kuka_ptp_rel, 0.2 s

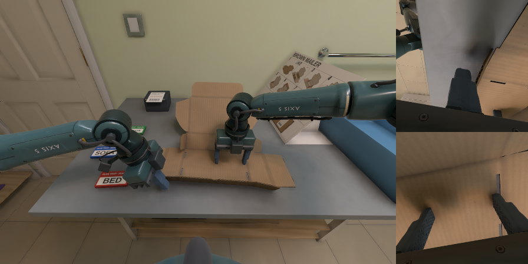R joints 104 28 -114 95 -80 72 -115, 476 -112 15, 2 0 -100, -3 -100 0, 84. L joints 78 49 -80 123 -90 75 -22, 365 95 38, 0 -36 -93, 100 -8 3, 0. Torso joints 295. Base. Head 0 38. Camera 113 0 416, 79 0 -61, 0 -100 0

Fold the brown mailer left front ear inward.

R: GRIP(84.2)
L: PTP_REL {A1 -0.04, A2 -0.09, A3 0.78, A4 -4.91, A5 2.36, A6 0.71, A7 -4.91}
L: GRIP(0.2)
